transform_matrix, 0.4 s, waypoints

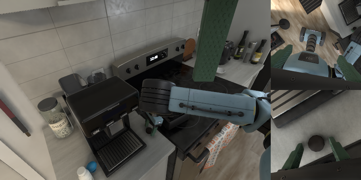R 377 -433 13, 22 13 -97, 50 -87 0, 63. L 292 -6 602, 0 0 -100, 0 -100 0, 110. Camera 342 71 679, 15 -78 -60, -99 -12 -8
right matrix: 0.839 0.498 0.218 0.377 0.481 -0.867 0.129 -0.433 0.254 -0.003 -0.967 0.013; gripper: 0.063
left matrix: 1.000 0.001 0.001 0.292 0.001 -1.000 -0.001 -0.006 0.001 0.001 -1.000 0.602; gripper: 0.110

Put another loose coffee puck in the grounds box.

right matrix: 0.839 0.498 0.220 0.377 0.481 -0.867 0.129 -0.432 0.254 -0.002 -0.967 0.011
